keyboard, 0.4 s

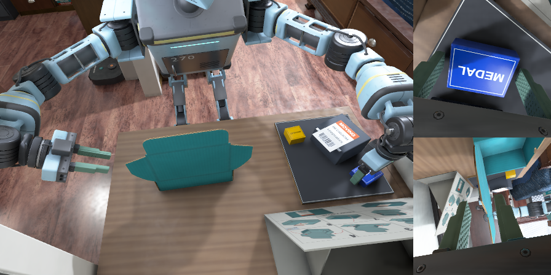R -287 507 314, 84 53 10, -12 1 99, 30. L 436 680 352, 1 100 1, -88 1 -47, 88. Base. Camera 708, -5 80 60, 100 7 0

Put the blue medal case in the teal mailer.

L> x3
